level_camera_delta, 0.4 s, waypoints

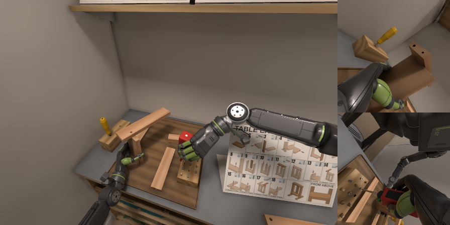R 69 435 327, -59 72 38, -47 8 -88, 36, tips 15 21 124, 21 73 126, 4 72 125, -13 70 121, -28 69 109. L -159 554 427, 74 -9 67, 67 0 -74, 82, tips 14 0 124, 21 -104 125, 3 -89 126, -12 -94 122, -28 -102 104. Base. Head -13 38. Camera 636, 0 61 79, 100 0 0

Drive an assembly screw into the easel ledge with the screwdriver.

R500497500500500500485t501540484i500477493m501488497r501494499l501498500 L499500500500500500485t500445491i500521504m501511499r501509501l499505503 B500500500
